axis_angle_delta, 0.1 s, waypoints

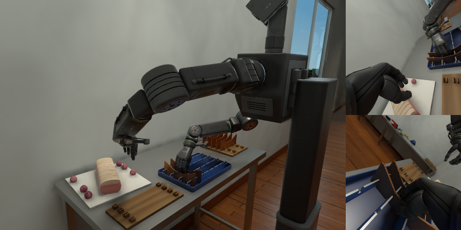R 388 92 44, -2 7 -100, -20 98 7, 16, tips 13 25 104, 18 54 105, 3 54 105, -10 54 102, -23 55 92. L 433 372 194, 18 -18 -97, -69 68 -26, 16, tips 13 -25 105, 18 -54 105, 4 -54 105, -11 -54 102, -24 -55 92. Base. Camera -287 906 572, 67 -71 -23, -73 -69 2

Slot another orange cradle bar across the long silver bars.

right gripper: 1.7; thumb: 0.0 0.0 0.1; index: 0.0 0.0 0.0; middle: 0.0 0.0 0.0; ring: 0.0 0.0 0.1; little: 0.0 0.0 0.0
left position: 0.0 0.0 0.0; rotation: -0.26 0.45 0.85 0.9; gripper: 1.7; thumb: 0.0 0.1 0.0; index: 0.0 0.0 0.0; middle: 0.0 0.0 0.0; ring: 0.0 0.0 0.0; little: 0.0 0.1 0.0
base: 0.0 0.0 0.0
